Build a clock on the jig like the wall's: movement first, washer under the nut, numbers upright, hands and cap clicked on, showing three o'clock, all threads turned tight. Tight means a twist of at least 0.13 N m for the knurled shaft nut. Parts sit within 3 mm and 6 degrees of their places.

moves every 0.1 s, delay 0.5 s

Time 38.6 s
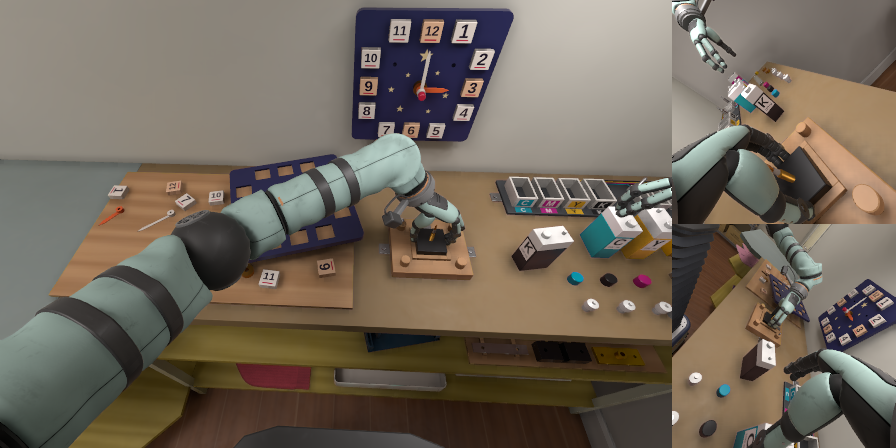C552 R623600323500600500411500545081t513490603i518589604m503590605e632559243 L545628335500600497400500505050t512494605i518431605m504431606e462581298 E503544

Lt500510500i500488500m500488500
Lt500513499i500484499m500485500
Lm500487500
hold
Lm500497499
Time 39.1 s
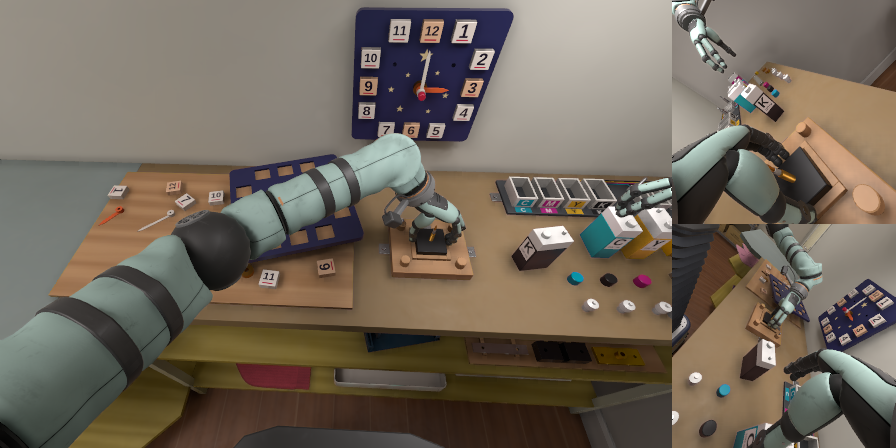C552 R623600323500600500411500545081t513490603i518589604m503590605e632559243 L545628335500600497400500505056t512497605i518429605m504428606e462581298 E503544

L499496499i500499500
L498486499500499500500
L495475498500498500500
L485466498500495500500
L473462499501493499500
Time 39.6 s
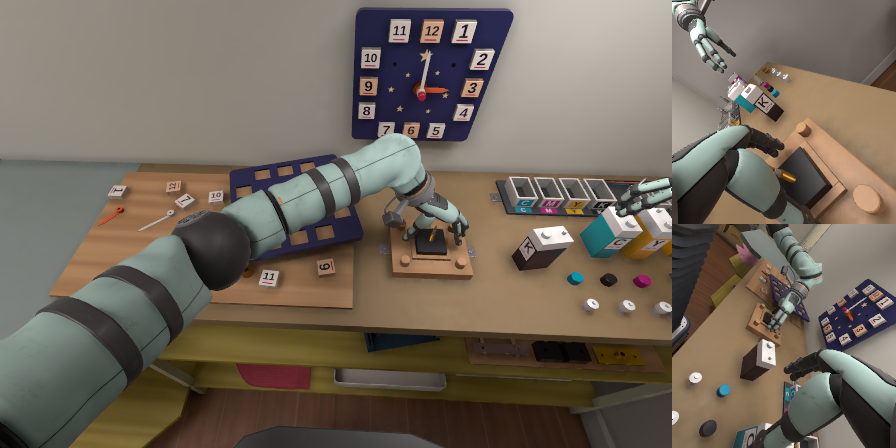C552 R623600323500600500411500545081t513490603i518589604m503590605e632559243 L545628335500600497400500505081t512510603i518411604m504411606e462581298 E503544

L460468499501493499500
L451478498500493499500
L447487498500492500500
L446493498500492500500
L445497498500493500500
